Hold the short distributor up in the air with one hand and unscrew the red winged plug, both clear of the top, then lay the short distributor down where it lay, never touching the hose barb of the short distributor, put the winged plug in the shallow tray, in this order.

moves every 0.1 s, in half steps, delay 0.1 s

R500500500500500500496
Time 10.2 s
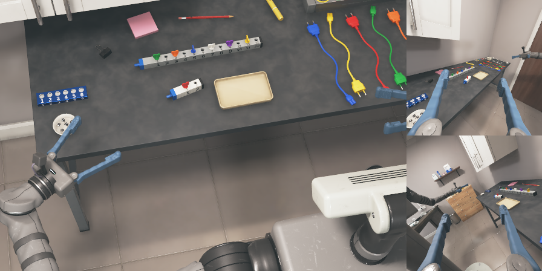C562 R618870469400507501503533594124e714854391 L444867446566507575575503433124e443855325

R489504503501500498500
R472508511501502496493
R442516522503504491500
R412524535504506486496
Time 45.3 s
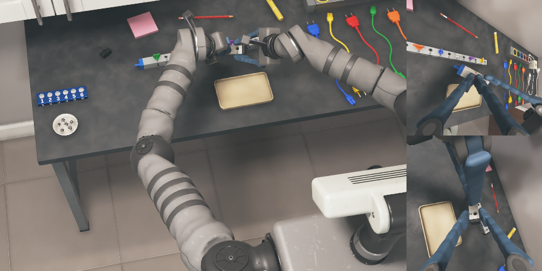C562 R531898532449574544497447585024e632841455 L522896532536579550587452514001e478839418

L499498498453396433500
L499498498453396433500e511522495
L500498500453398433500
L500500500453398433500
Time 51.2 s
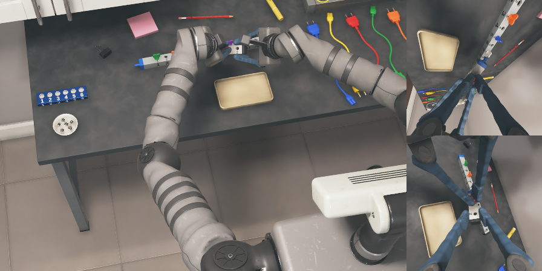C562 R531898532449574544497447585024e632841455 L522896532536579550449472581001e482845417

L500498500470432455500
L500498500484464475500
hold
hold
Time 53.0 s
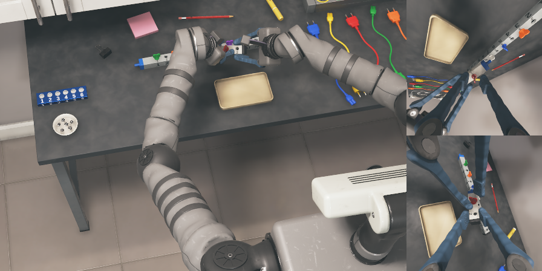C562 R531898532449574544497447585024e632841455 L521895531536579550442476578028e481846417

L500498500547602567500
L502500499547602567500
L500500500547602565500
L500500500545602566500
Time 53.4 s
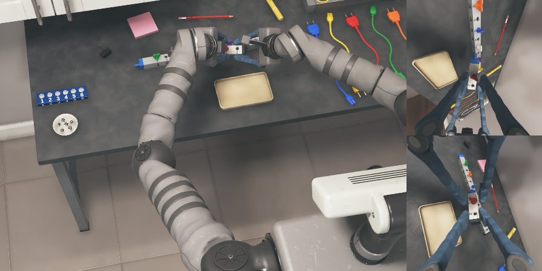C562 R531898532449574544497447585024e632841455 L521895531536578551511443581028e478842417

L500502500545604568500
L500500500547604567500
L500502500547604565500
L501502502547602565500
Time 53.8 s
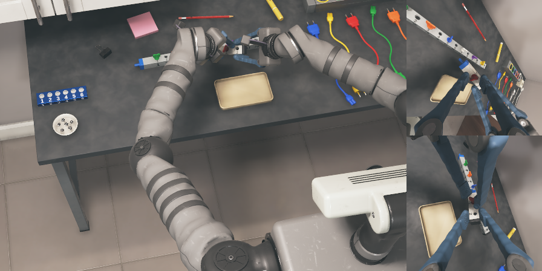C562 R531898532449574544497447585024e632841455 L521895531536579550573443537028e477839418

L501502504547602565488
L503504503547602567500
L502504501539584555472
L501502502524552532500
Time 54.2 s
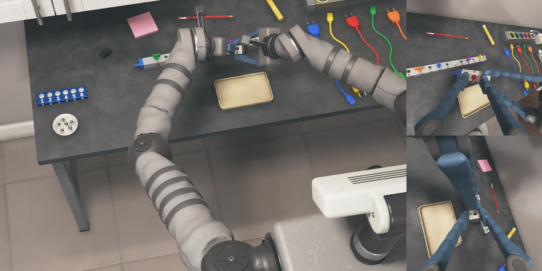C562 R531898532449574544497447585024e632841455 L522896531536579550593476471028e477836419

L500500500510522514500
hold
hold
hold
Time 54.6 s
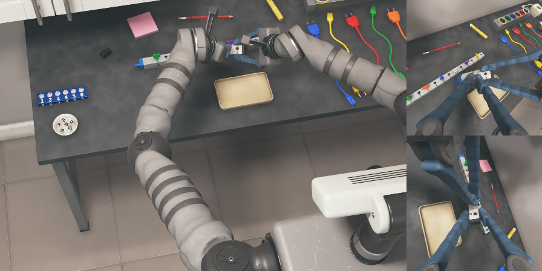C562 R531898532449574544497447585024e632841455 L522896532536578551586494449001e477836419

L500502500490482488500
L500500500476450468500e506514498
L500500500464420448500
L499500498456404438500
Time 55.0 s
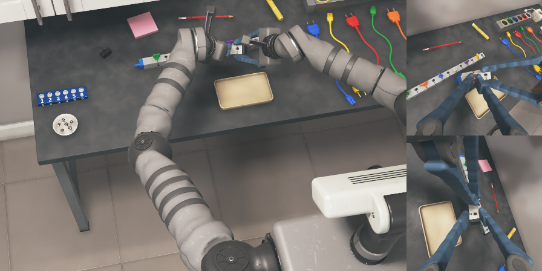C562 R531898532449574544497447585024e632841455 L522896532536579550590485459001e477836419

L500500500453398435500
L500500500453398433500
L500500500453398433500
L499500498453398433500
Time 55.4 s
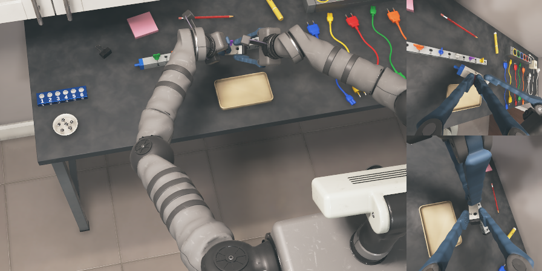C562 R531898532449574544497448585024e632841455 L522896532536579551583448522001e478839418

L499500498453398433500
L500498500453398433500
L502498499453398433500
L502498499453398433500
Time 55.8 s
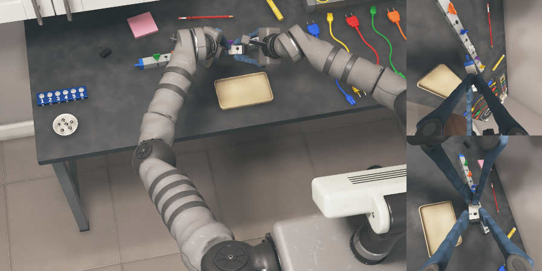C562 R531898532449574544497448585024e632841455 L521896532536579551528439574001e479842417

L501498498453398433500
L499498498453398433500
L499498498453398433500
L500498500455398432500
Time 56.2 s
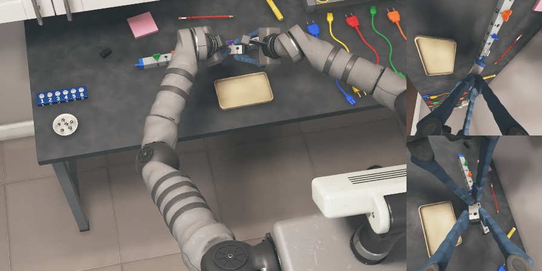C562 R531898532449574544497447585024e632841455 L521896531535579550457466584001e481845417

L500498500462416444500
L500498500477448465500
R500502500500500500500
hold
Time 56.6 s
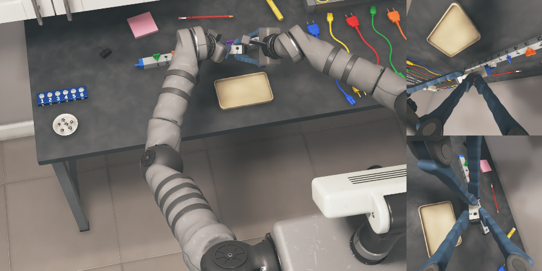C562 R531898532449574544497447585024e632841455 L522896531535579550416504553001e483848417

hold
hold
L500498500502500499522
hold
hold
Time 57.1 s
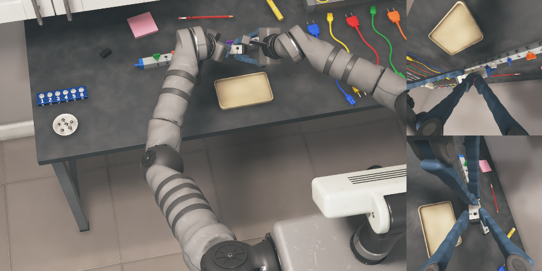C562 R531898533449574544497447585024e632841455 L522896531536579550414506551001e483848417

hold
hold
hold
L499500498508518512500
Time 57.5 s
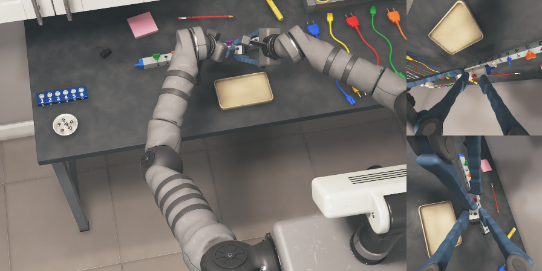C562 R531898532449574544497447585024e632842455 L521896531536578551414506551028e483848417

L499498498522552533500
L499496498536580552500
L498498499544596562500
L499500498547600565500
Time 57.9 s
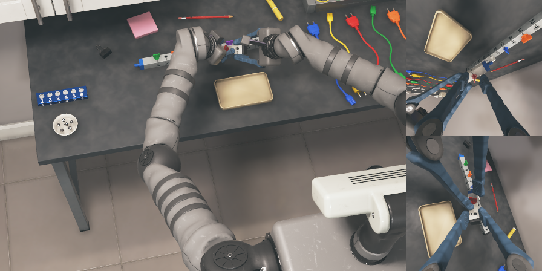C562 R531898532449574544497447585024e632841455 L522895531536579550435482574028e482846417

L498500499547602565500
L500498500547604565500
L500500500547602567500
L500500500547602567500
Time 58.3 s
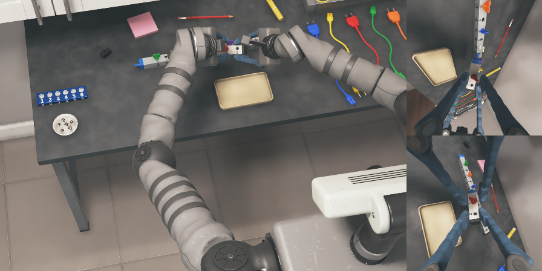C562 R531898532449574544497447585024e632841455 L521895531536578550502445584028e479843417

L500500500547602567500
L500500500547602567500
L500500500547602565500
L500502500545602566500
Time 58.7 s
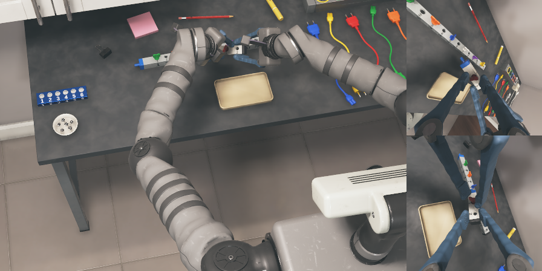C562 R531898532449574544497447585024e632841455 L521895531536578551567441544028e477840417

L501504502545602568500
L501502504547604567488
L502504501547604565500
L502502501539584553472
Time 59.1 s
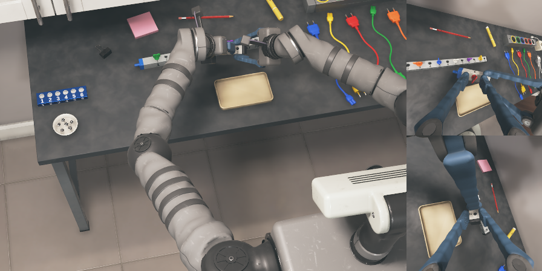C562 R531898532449574544497447585024e632841455 L521896531535579550593466488028e477837418

L501502502524552532500
hold
hold
L500500500491482490500
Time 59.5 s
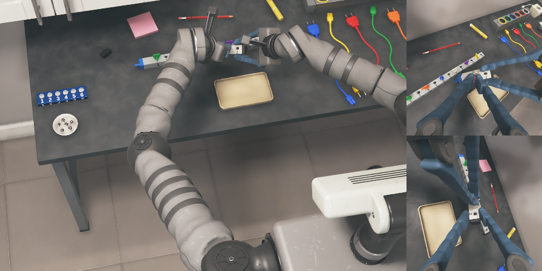C562 R531898533449574544497447585024e632841455 L522896532536578550586493449001e477836419

L500500500476448468500e503512497
L500500500463418446500
L500500500456402436500
L500498500453398433500
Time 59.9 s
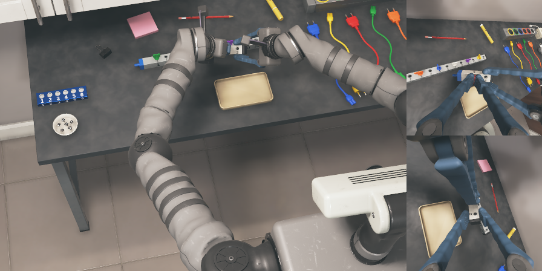C562 R531898532449574544497447585024e632841455 L522896532536578550593470481001e477837418

L500498500453396433500
L499498498453396433500
L499498498453396433500
L499498498450396431500
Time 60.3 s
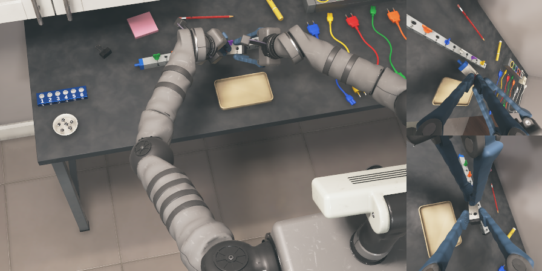C562 R531898532449574544497447585024e632841455 L521896531536578551566440546001e478840418

L500498500450396431500
L500498500452396431500
L499498498453396433500
L499498498461416445500
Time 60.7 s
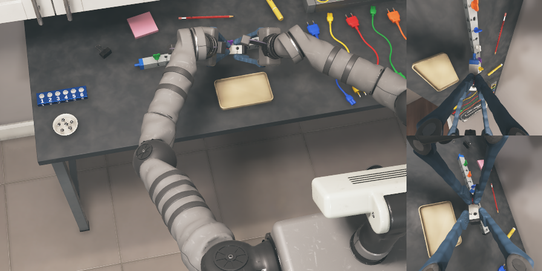C562 R531898532449574544497447585024e632841455 L522896531536579551498447585001e479842417

L499498498475448466500
hold
hold
hold
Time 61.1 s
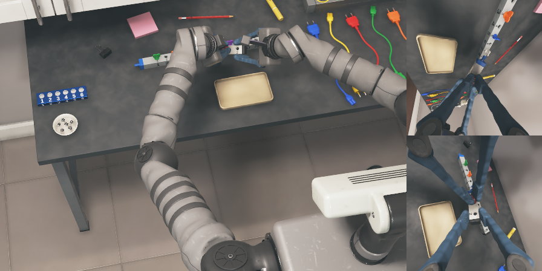C562 R531898533449574544497447585024e632841455 L521895531536579550462463585001e480844417

hold
L497496497
L488490495
L466484489
R498500499 L442480488
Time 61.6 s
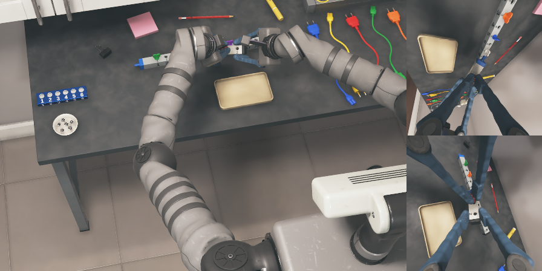C562 R531898532449574544497447585024e632841455 L521895531536579550462463585001e479844417

R491504490495500504500 L433482487
R479510479488502508500 L441484491
R464520463478502517500 L463490494
R447528447471502523500 L480496498
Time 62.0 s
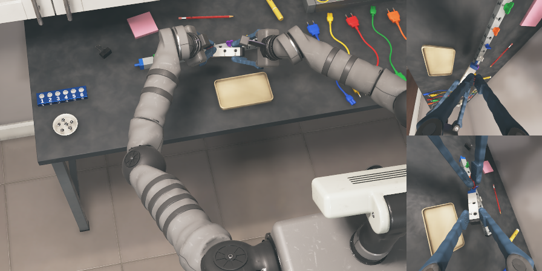C562 R529899530447574541498451587024e631842455 L510892529536579550462463585001e473842414

R437532437464502527500
R432534433462504528500
R431534431461504529500
R431534431461502530500
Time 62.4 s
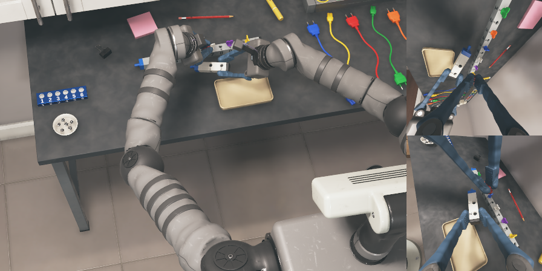C562 R518904520436572527506470595024e626848452 L509891528536579550462463585001e472842413

R432534433463502530500
R437538437464502527500
R452552450473502521500
R467562466481502514500
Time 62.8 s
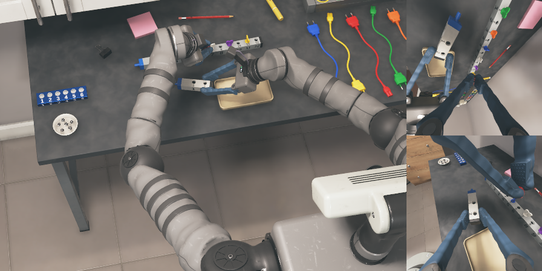C562 R507911508425565512511494599024e619854447 L509891528536579550462463585001e472842413

R482562482490502509500
R491554492
R497538497
R500524500
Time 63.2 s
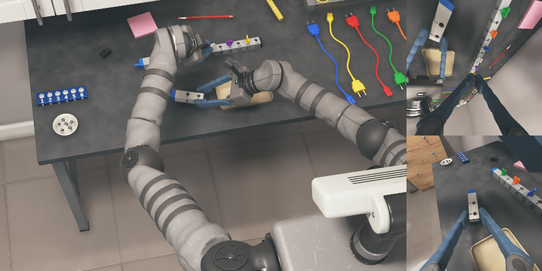C562 R504921505421561509511501599024e611858442 L509891528536579550462463585001e472842413

R500510500
hold
hold
R502502501499500498520
hold
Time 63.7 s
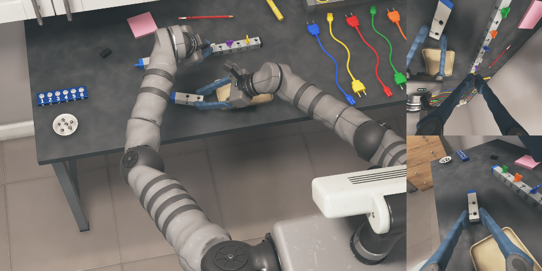C562 R503923505421561509512500599024e610859441 L509891528536579550462463585001e472842413

hold
R500502500
hold
hold
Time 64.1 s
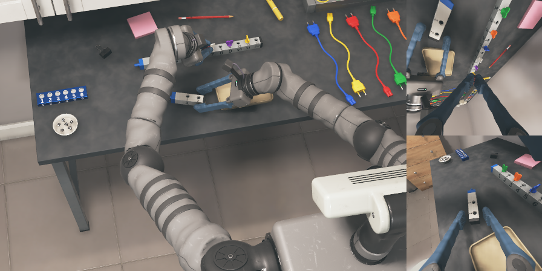C562 R504923505422562509512500599044e609858441 L509891528536579550462463585001e472842413

R501500504
R503498510
R504496520500504500500
R507492529500510500500
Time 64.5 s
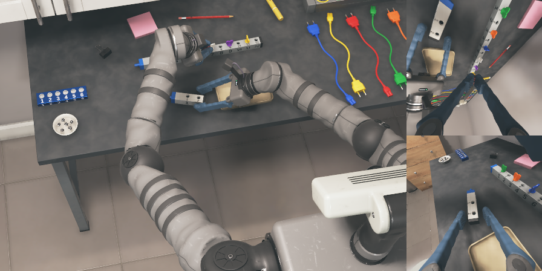C562 R504923506422562509512501599044e609858441 L509891528536579550462463585001e472842413

R505490538500516500500
R504490543500522500500
R503492543500524500500
R501494544500526500500
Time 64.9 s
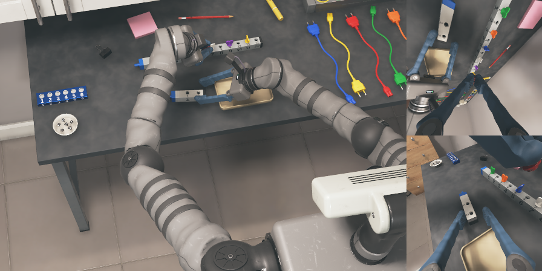C562 R505921512423562516521501598044e608856442 L509891528536579550462463585001e472842413

R500496542502526499500
R498498534502522499500
R501498523502516499510
R502496508
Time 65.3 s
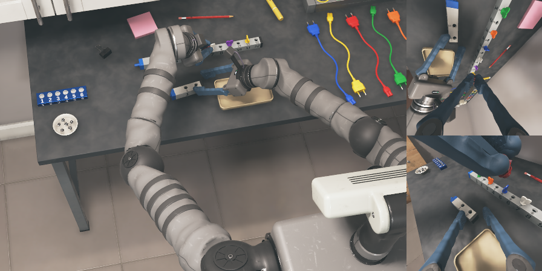C562 R505921519426562527535500594044e606856442 L509891528536579550462463585001e472842413

R506490498500504500513
R509480495
R515464493500500500503e549512510
R524444491
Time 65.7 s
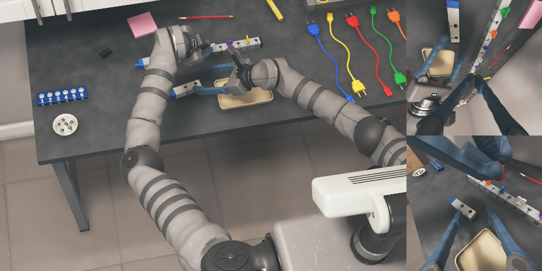C562 R506918519427562529537500593058e609856443 L509891528536579550462463585001e472842413

R542432485
R562430483
R584440479
R604454477
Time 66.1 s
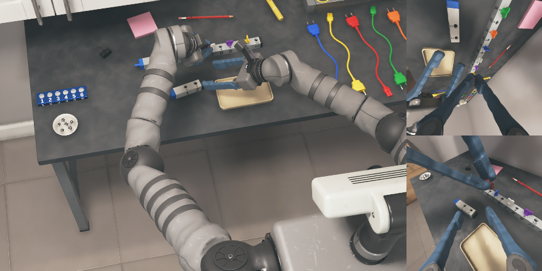C562 R514907517427562530538500593058e624858446 L509891528536579550462463585001e472842413

R620464474
R626470475
R628470474
R628470474
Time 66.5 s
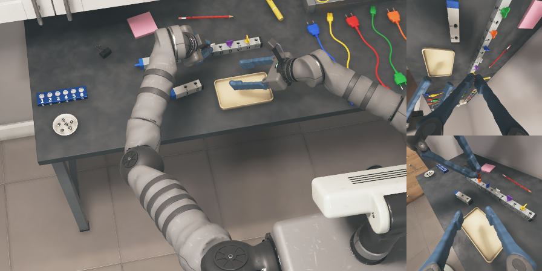C562 R531901513427562530538500592058e647858446 L509891528536579550462463585001e472842413

R626470475
R622472476
R604476479
R579484485
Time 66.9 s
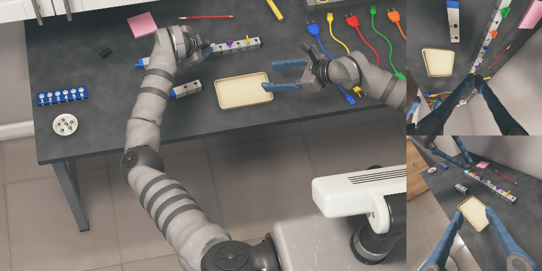C562 R553896509427562530538500593058e669856442 L509891528536579550462463585001e472842413

R548488492
R524496495
hold
hold
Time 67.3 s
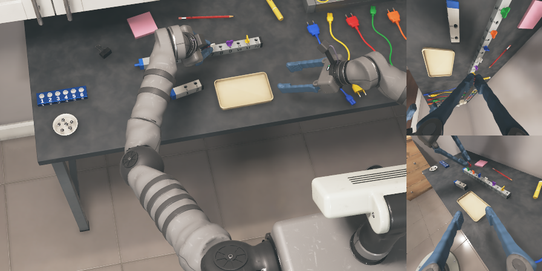C562 R564894507427562529537500593058e678854438 L509891528536579550462463585001e472842413

hold
L504502499506508505500
L510506497510518512500
L517512493518534524500
L526518488525546534500
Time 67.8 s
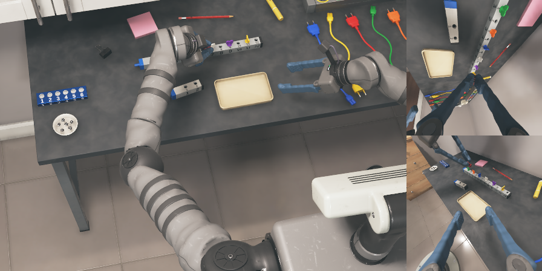C562 R564894507427562529537500593058e678853438 L509892528536578551467460585001e472842413

L531522484532558543500
L533526484535562548500
L535526483534564550500
L537526485534566550500
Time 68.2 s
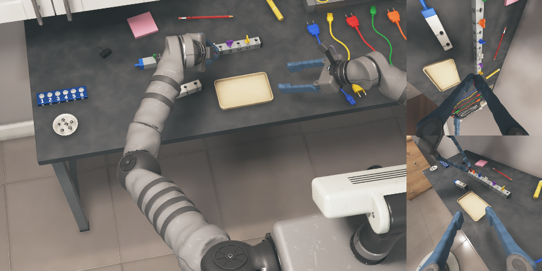C562 R564894507427562529537500593058e678853438 L513894526534578553499444583001e470844411

L537526485532566551500
L535526483532566551500
L537526483533564553500
L535526483533564553500
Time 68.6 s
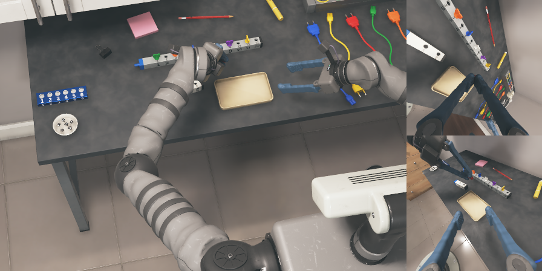C562 R564894507427562529537500593058e678853438 L520899524532577555547437561001e469845410

L537526483531564553500
L537526485531564553500
L537526485531564553500
L537526483529564556500
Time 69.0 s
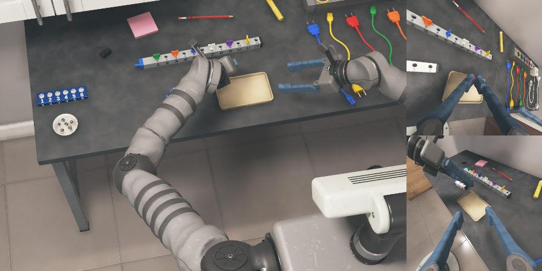C562 R564894507427562529537500593058e678853438 L526904521529576559586453519001e468844409

L537526483527560555500
L537526483526556553500
L535524483521544542500
L531522484516532531500
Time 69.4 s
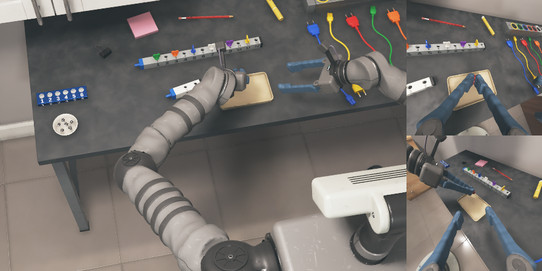C562 R564894507427562529537500593058e678853438 L533909518526574561596484479001e469843411

L526518488510518518500
L519514492
hold
hold
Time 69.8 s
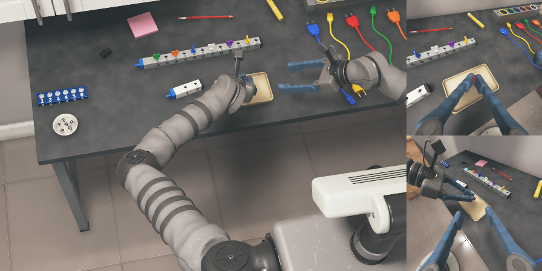C562 R564894507427562529537500593058e678853438 L537912515525573563593500464001e471844411

L502500499500498500500
hold
L500500500
hold
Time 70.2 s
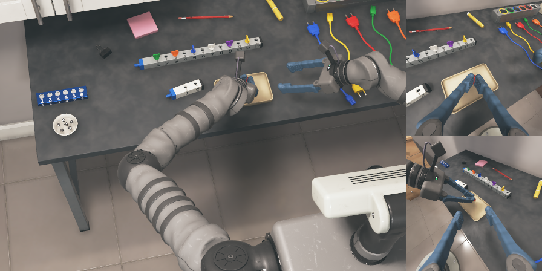C562 R564894507427562529537500593058e678853438 L538912515524573563593500464001e471844411

L500510500
L500524500
L500538500
L500548500
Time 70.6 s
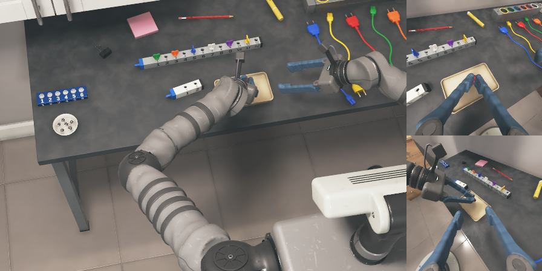C562 R564894507427562529537500593058e678853438 L538914515524573563594500465001e471845411

L500546500
L500536500
L500518500502500499512
hold
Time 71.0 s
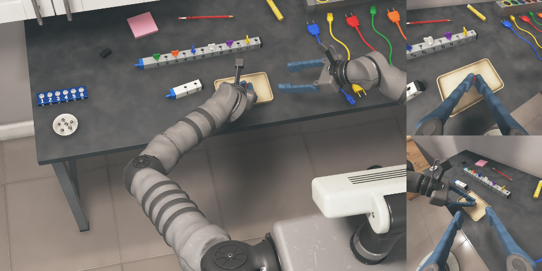C562 R564894507427562529537500593058e678853438 L538921515524573563593500465001e474849410

hold
hold
L500500500
hold
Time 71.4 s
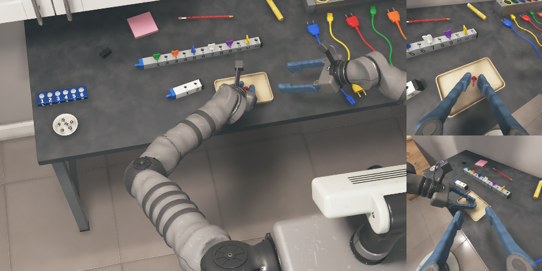C562 R564894507427562529537500593058e678853438 L538923515524573564593500465017e474850410

hold
hold
hold
L499492498500500500505
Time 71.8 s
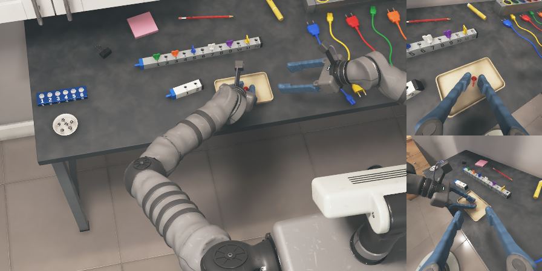C562 R564894507427562529537500593058e678853438 L538923515524573564593500464018e474850410

L498482494500500500513
L494462487
L490446480500500500524
L487426471
